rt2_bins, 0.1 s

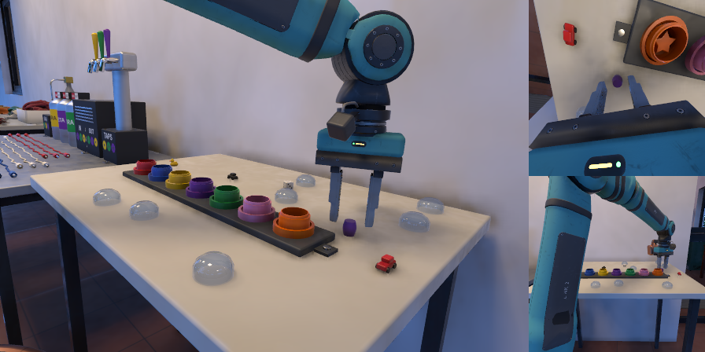R 447 -565 31, 0 1 -100, -20 98 1, 38. Camera 0 -680 191, 84 50 -23, 52 -86 4

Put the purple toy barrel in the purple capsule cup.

0 128 128 127 128 128 128 222
